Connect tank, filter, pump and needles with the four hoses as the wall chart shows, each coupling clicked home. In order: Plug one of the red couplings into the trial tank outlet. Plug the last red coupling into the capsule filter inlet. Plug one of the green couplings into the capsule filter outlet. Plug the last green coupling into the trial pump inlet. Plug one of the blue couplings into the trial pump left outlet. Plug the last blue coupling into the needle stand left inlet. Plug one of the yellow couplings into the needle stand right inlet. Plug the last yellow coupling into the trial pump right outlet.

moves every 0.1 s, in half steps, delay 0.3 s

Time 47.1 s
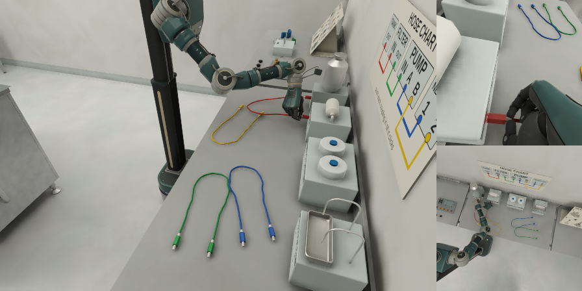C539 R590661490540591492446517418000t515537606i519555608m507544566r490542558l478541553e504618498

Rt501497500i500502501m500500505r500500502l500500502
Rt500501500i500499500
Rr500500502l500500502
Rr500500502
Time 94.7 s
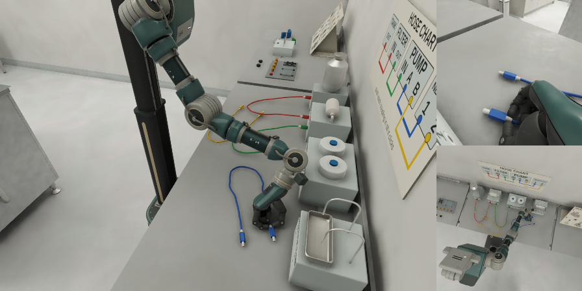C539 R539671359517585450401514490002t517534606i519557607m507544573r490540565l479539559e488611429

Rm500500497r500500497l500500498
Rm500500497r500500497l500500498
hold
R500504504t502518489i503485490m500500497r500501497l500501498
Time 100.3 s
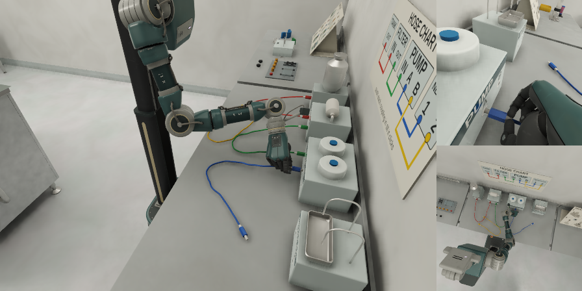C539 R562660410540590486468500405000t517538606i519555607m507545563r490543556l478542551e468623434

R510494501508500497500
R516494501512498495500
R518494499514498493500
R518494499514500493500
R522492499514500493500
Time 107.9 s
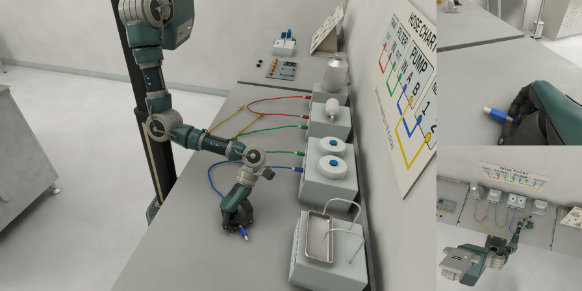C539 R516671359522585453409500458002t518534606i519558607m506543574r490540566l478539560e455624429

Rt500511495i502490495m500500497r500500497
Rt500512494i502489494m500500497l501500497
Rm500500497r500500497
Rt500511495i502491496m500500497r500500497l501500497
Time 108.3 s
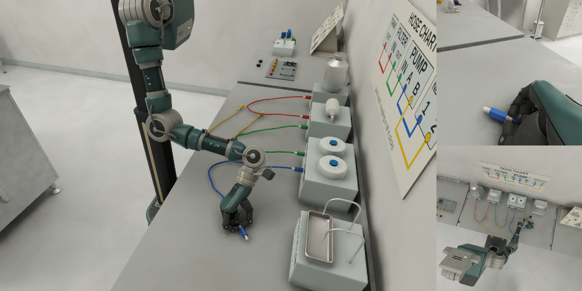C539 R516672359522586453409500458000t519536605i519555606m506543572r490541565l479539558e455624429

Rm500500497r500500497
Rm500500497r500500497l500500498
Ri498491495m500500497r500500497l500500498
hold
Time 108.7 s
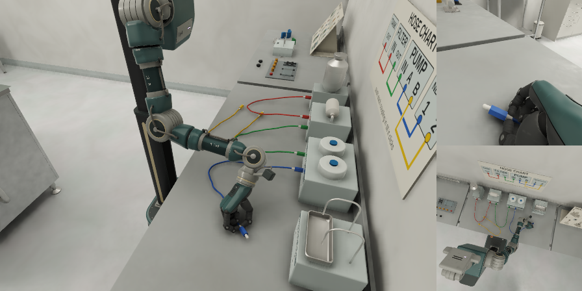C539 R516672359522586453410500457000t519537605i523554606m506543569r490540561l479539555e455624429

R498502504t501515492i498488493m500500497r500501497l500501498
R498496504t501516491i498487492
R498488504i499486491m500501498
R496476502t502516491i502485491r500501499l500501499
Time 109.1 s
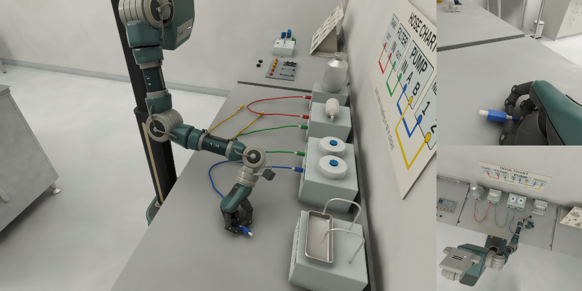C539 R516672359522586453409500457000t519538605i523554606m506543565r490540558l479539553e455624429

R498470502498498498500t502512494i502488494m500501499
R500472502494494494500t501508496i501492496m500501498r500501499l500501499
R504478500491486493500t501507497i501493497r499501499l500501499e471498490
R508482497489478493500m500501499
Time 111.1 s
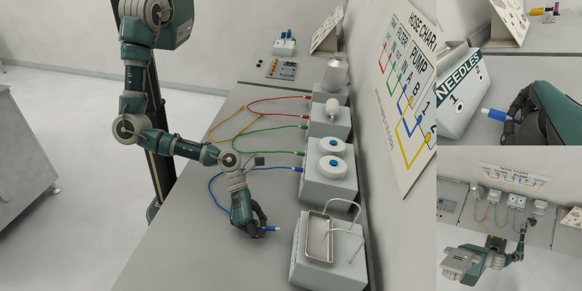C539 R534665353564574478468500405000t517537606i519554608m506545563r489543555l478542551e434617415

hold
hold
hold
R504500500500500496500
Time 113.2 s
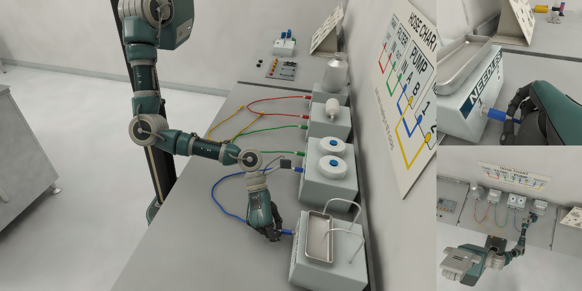C539 R542662351547586481463500407000t518538606i521554608m506545563r489543555l478542551e450615411

hold
hold
hold
R506498500506498498500
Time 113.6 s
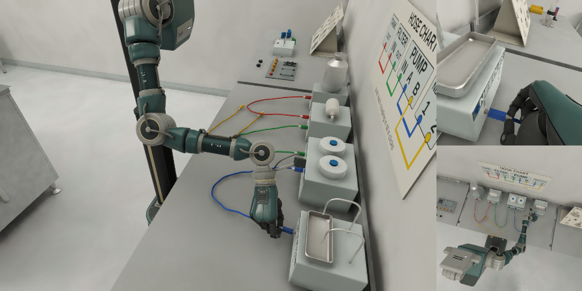C539 R543660351539590483461500408000t517538606i519554607m506545563r489543555l478542551e454613409

R512498499512498497500
R516496497514500495500
R518496499514500495500
R520496497514498493500
R522494497512498493500
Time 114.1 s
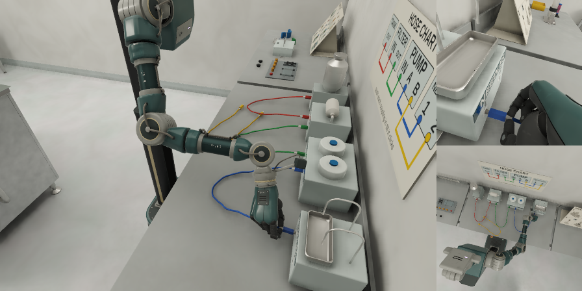C539 R543661351540591488462505408000t517538606i519554607m506545563r489543555l478542551e455612408

R524494498510498495500
R524494498508500495500
R520494499
hold
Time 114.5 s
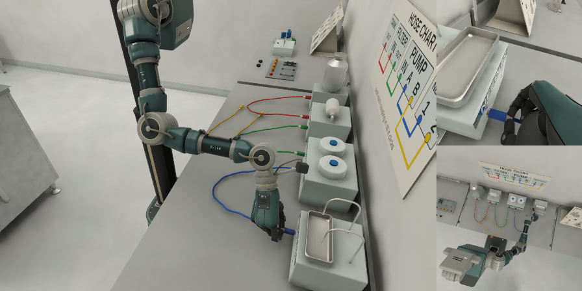C539 R544661351543590496462515409000t517538605i519554607m506545563r489543555l478542551e457612408

hold
R512492501
R506494502
R502496502
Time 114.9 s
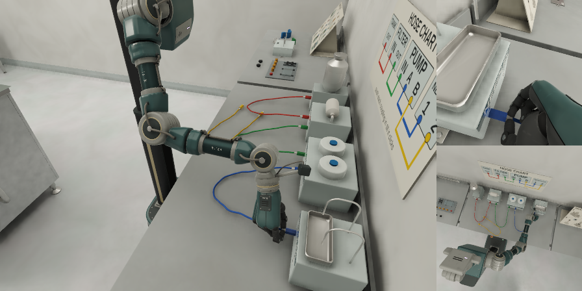C539 R545661351543590499461518410000t517538605i519554607m506545563r489543555l478542551e457612408

R498498502
R498498502
R496498502
hold
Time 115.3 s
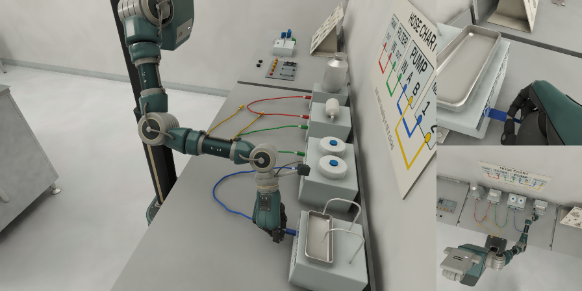C539 R545661351544590499462518409000t517538606i519554607m506545563r489543555l478542551e456612408

Rt503516490i504485490
Rt502511494i502489494m500500499r500501500
Rt502508496i502492496
hold
hold
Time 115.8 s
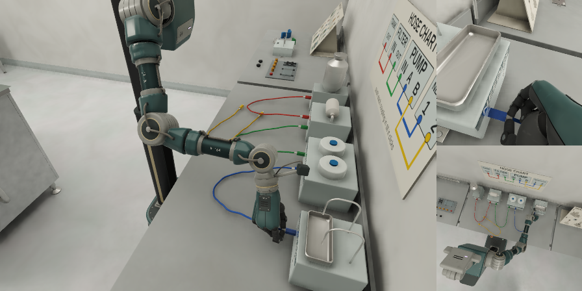C539 R545661351544590499462518409000t517538606i519554607m506545563r489543555l478542551e455612408

R498498502
R496498502
hold
hold
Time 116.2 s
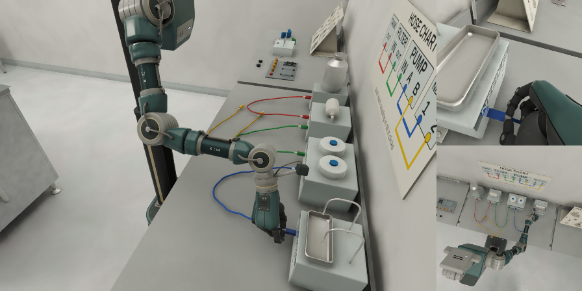C539 R544661351544590499462518409000t518537606i521554608m506545562r490543556l478542551e455612408

Rt500507496i499493495m500499502r500500501l500500501
Rt500501499i499499498m500499505r500498503l500500503
Rt499494501i498507499m500498510r500499505l501498506
Rt500492501i498511500m500501508r500498505l501498507
Rt499491500i498511500m500500506
Rt500495500i499506501m500500504r500500502l501499503
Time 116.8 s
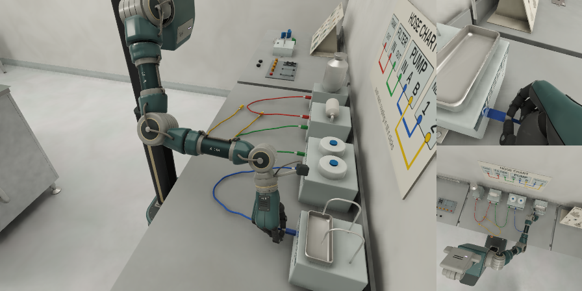C539 R544661351544590499462518409001t518534607i519558607m506543569r490542560l478540555e455612408

Rm500500502r500500502
Rm500500501r500500502
Rt500501500i500499500r500500502l500500501
Rr500500502
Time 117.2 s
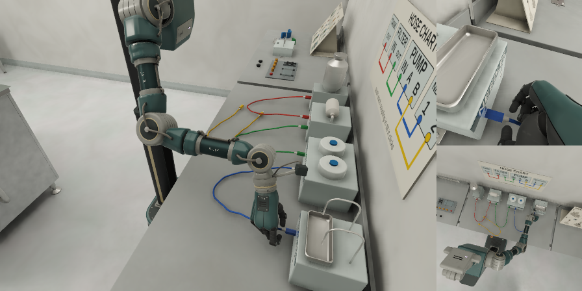C539 R544661351544590499462518409012t517528607i518566608m506544574r490541564l479539559e455612408

R498496502
hold
R494486506r500499501
R487468515
R480450531500498500500
R478440554500496500500e462500495
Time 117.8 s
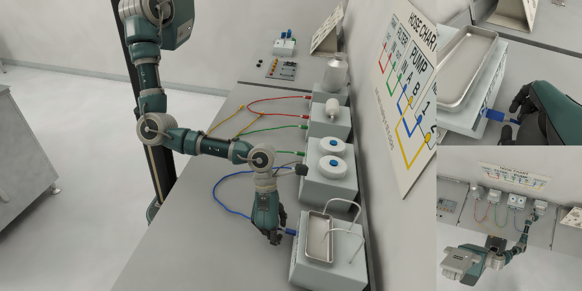C539 R544661351544590499462518409011t517529607i518565608m506544574r490541565l478539560e454612408

R479440576498490500500e458502499
R482448593496482500500e454504503
R485458605496476498500e455506509
R489466609496472498500e461506511
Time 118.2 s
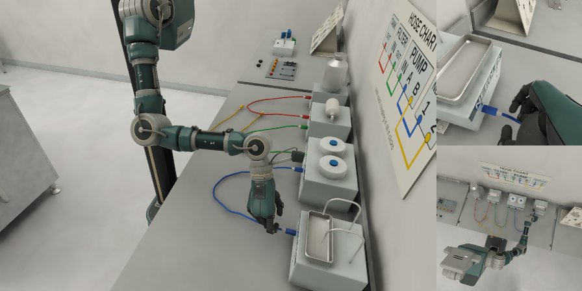C539 R540649360544590500465517408011t517529607i518565608m506544574r490540566l478539560e447612407

R491474611496472498500e467506512
R496480613496470498500e473506512
R496484615498470498500e477508514
R498488614498470498500e483508515
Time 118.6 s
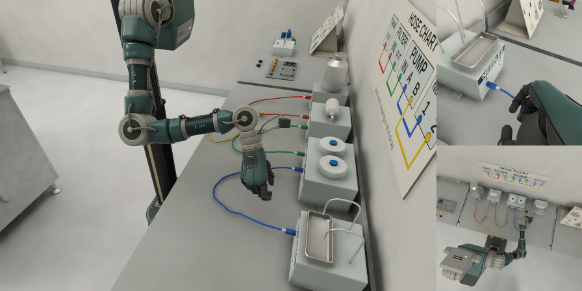C539 R537642382545589505482514403011t517529607i518565608m506544574r490540566l478539560e439614410

R498492612496470498500e487510517
R500494614496470498500e491510519
R500498614498470496500e493512520
R502500614498470496500e497512522
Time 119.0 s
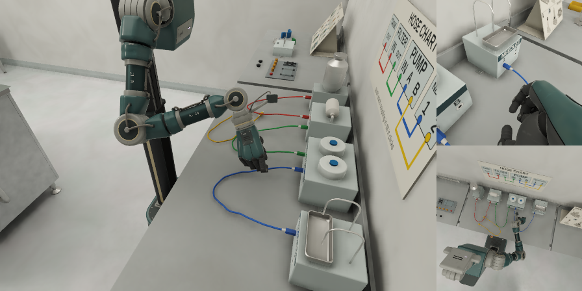C539 R537640403544589511501512401011t517529607i518565608m506544574r490540566l478539560e435616413

R502502614498470496500e502514524
R504502614498470496500e506514526
R504508612498470496500e506514526
R504510612498470496500e508514528
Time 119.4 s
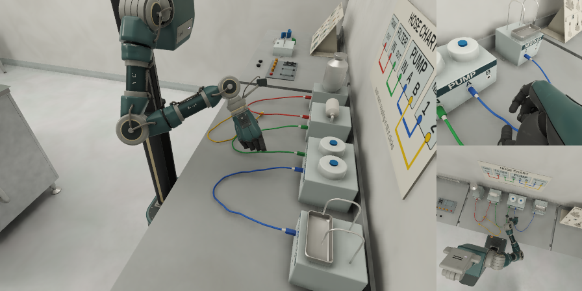C539 R537640429543588519524509403011t517529607i518565608m506544574r490540566l478539560e435619418

R504512614498470496500e510516529
R506514614498470496500e512516531
R506518612498470496500e514514531
R508520612498470494500e514514531
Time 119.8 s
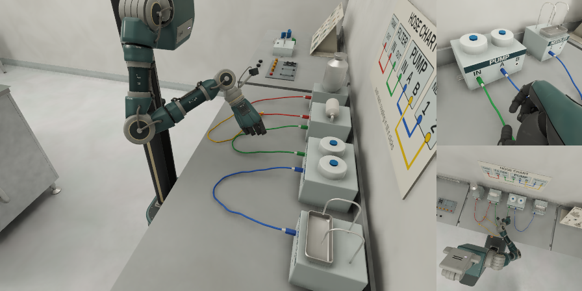C539 R538641452540588526544506411011t517529607i518565608m506544574r490540566l478539560e437622424

R507524610500468494500e516512531
R509528610500468496500e518512531
R509534608500470496500e522510531
R511540605500470494500
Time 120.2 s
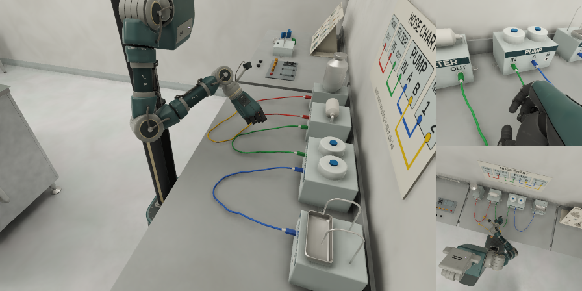C539 R539646475537587533563503422011t517529607i518565608m506544574r490540566l478539560e441625431

R512546595500472494500
R513550579500474496500
R512548559500482498500
R509542538
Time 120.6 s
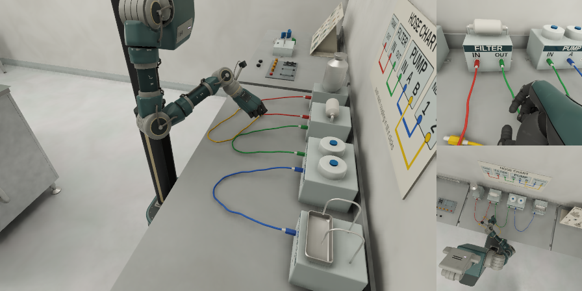C539 R541653494532586539576501435011t517529607i518565608m506544574r490540566l478539560e445627438

R503528520e507502508
R501514508
hold
hold
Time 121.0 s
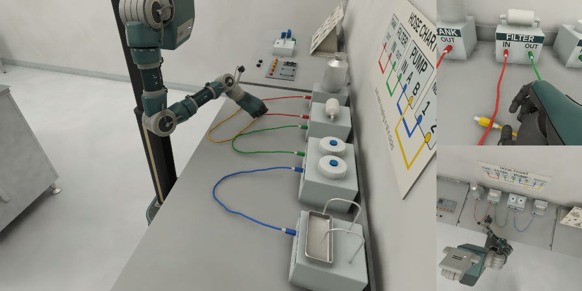C539 R543662505529586542583500444011t517529607i518565608m506544574r490540566l478539560e448628442

hold
hold
hold
R502500502
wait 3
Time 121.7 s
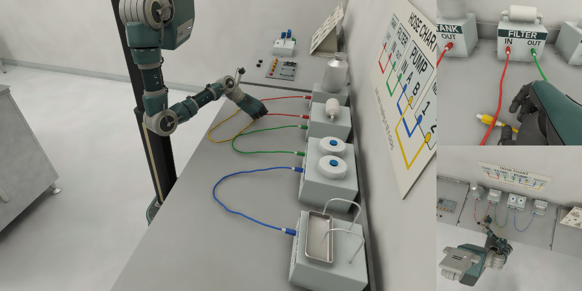C539 R544663505529586542582500443011t517529607i518565608m506544574r490540566l478539560e448628442

R502510506500498500500
R507522508
R511532511500496500500
R511534515500494500500
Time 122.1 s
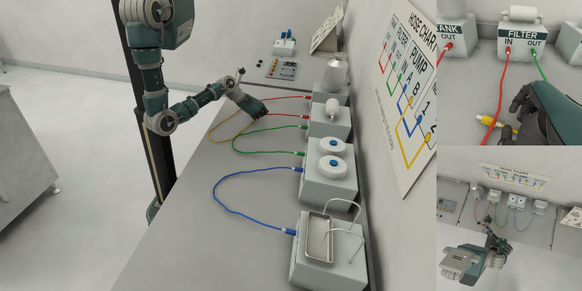C539 R545664505529586542583500444011t517529607i518565608m506544574r490540566l478539560e449628442

R509532515
R505526512
R503518508
R500512504
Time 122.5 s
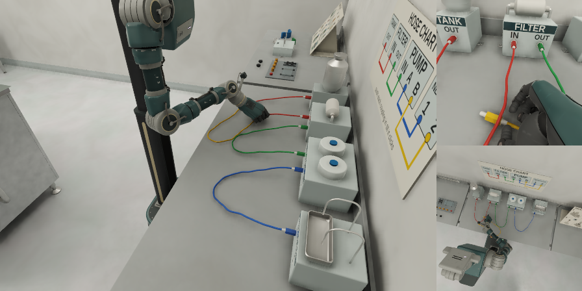C539 R547670507527586543584500446011t517529607i518565608m506544574r490540566l478539560e451628444

Rt500499500
hold
Rt500504500i500495500
hold
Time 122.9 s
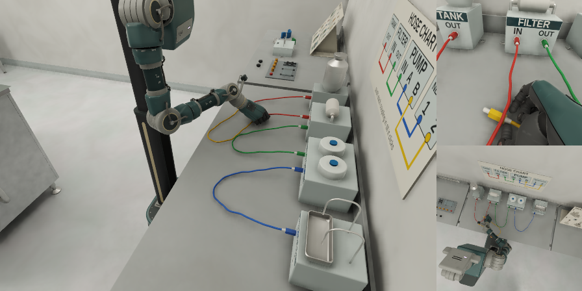C539 R547672508528586543584500446011t518529606i518565607m506544574r490540566l478539560e451628445

hold
Rt499503501i500496501
Ri500496501
Ri500496501
Rt499503500i500496500
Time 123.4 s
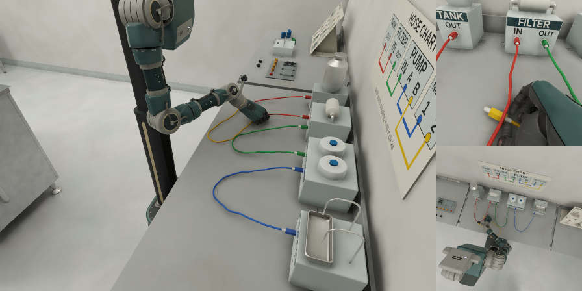C539 R547672508528586543584500446005t519533606i518560607m506544574r490540566l478539560e451628445

Rt499500499i500499499
Rt500506497i501494497m500500498r500500498l501500498
Rt500510495i502490495m500500497r500500497l501500497
Rt500512495i502489495m500500497
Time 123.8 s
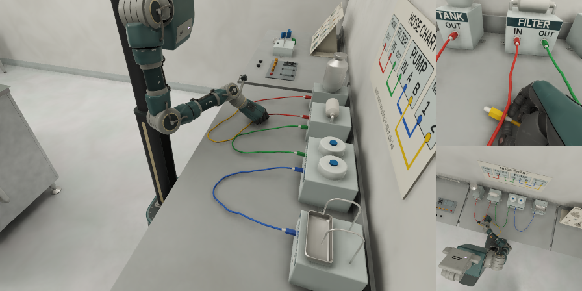C539 R547672508528586543584500446001t518534606i519557608m506544574r490540566l478539560e451628445

Rm500500497r500500497l501500497
Rt500511495i502491495m500500497r500500497
Ri502490495m500500497l501500498
Rm500500497r500500497l500500498
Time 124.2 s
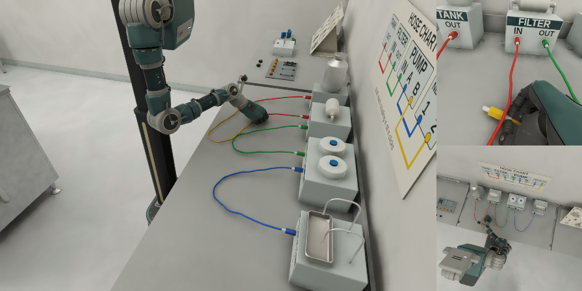C539 R547672508528586543584500446000t519537605i519554606m506544571r490540563l479539557e451628445

R496504500t501515492i503486492m500500497l500500498
R494502496t501516491i503485491m500500497r500501497l500500498
R489502487t501517490m500500497l500501498
R482500477i503484490r500501498e486496473
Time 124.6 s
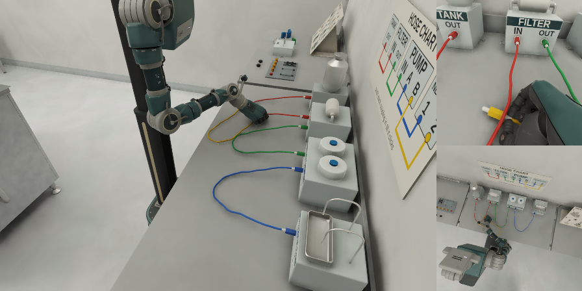C539 R547672508528586543584500446000t519537605i519554606m506544567r490540560l479539554e451628445

R476498468e480494465
R471496462m500501499r500501499l500501499e473492460
R469494456t501516491i503485491m500501499e469488458
R469490454t501512494i502489494m500501498r500501499l500501499e467486454
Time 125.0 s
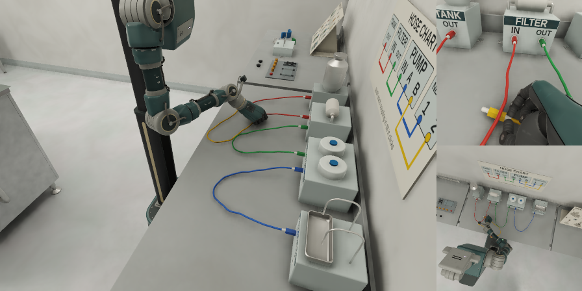C539 R545672505527586543584500446000t519537606i519554607m506544564r490541557l479540552e448628440

R477480457t500508496i501492496l500501499e475486458
R492464468r499501499e490488465
R508450467500504498500e502490470
R519440455502512498500m500500501r499501499e506490472
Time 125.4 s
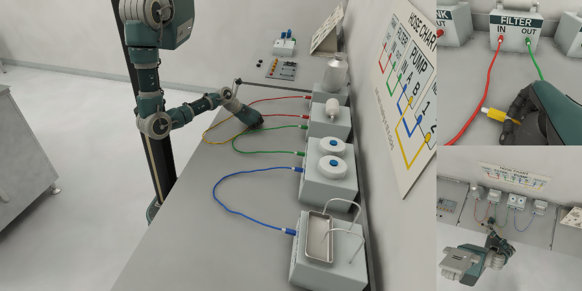C539 R539670495527586543584500446000t518537606i519554607m506545562r490542556l478541551e442625432

R522438434502518498500
R523440420504522496500
R518450407504524496500
R511460399504526496500e483476455
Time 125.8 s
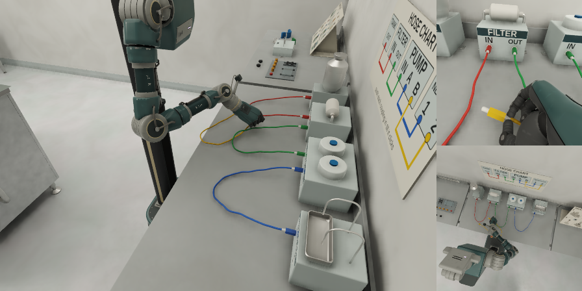C539 R542658485532585542580500440000t518537606i519554608m506545562r489543555l478542551e443623426

R503468396504526496500e475472452
R495474394504524496500e467470452
R485480393504524496500e457468453
R479484393504524496500e453462453
